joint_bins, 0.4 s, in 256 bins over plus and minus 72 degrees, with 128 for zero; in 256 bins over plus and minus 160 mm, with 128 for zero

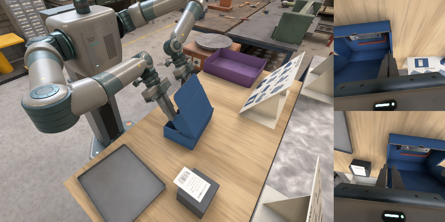R joints 95 30 -96 126 58 -88 98, 603 -81 162, 54 2 -84, -1 100 2, 16. L joints 117 28 -127 128 58 -65 113, 608 138 147, 55 2 -83, -8 100 -3, 2. Torso joints 717. Base. Camera 866 -519 694, -40 59 -70, 83 55 -1

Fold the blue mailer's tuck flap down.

123 150 144 121 162 152 115 32 128 128 128 128 128 128 128 0 128 128 128 128
